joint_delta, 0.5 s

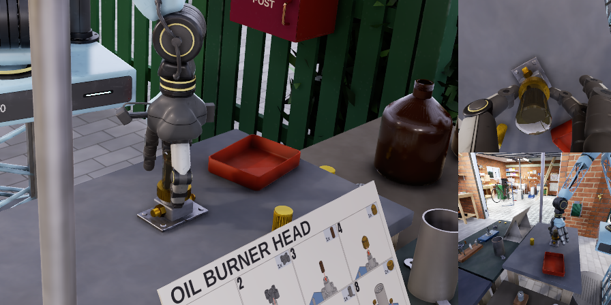R joints 16 24 43 136 -34 30 -106, 463 165 63, 0 0 -100, -95 32 0, 52, tips 0 -40 176, 30 94 176, 0 36 178, -30 106 172. Torso joints 486. Camera 1458 -407 688, -74 51 -44, 54 84 7

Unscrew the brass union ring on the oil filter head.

R606553631500389551052502t500499500i500501499m500501500r500501500
